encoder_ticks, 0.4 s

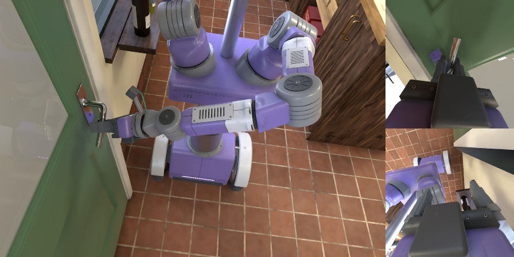R joints 1 -40 3 118 -19 102 -2, 134 -284 1241, 0 0 -100, 0 -100 0, 94. L joints -6 78 46 94 20 5 38, 367 -348 982, -7 -92 -38, 71 -32 63, 22. Torso joints 236. Camera 758 -108 1628, -55 2 -83, -10 99 9
2055,1594,2081,3388,1837,3209,2022,94,1977,2931,2575,3113,2280,2102,2483,22,236

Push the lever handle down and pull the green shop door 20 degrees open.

2055,1593,2081,3387,1837,3210,2021,94,2024,2904,2562,3157,2273,2154,2476,1,236
